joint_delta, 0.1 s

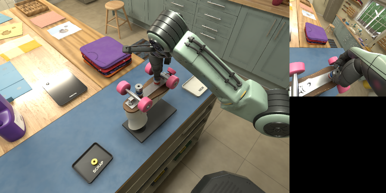R joints -26 20 106 -37 -109 55, 606 131 265, 0 0 -100, 69 -73 0, 22, tips 19 35 149, 32 76 150, 8 76 149, -13 51 68. Torso joints 841. Camera 269 484 704, 49 -42 -76, -68 -74 -3

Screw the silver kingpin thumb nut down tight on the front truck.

R530461561585574343509t501496500i500504500m500504500r500499506
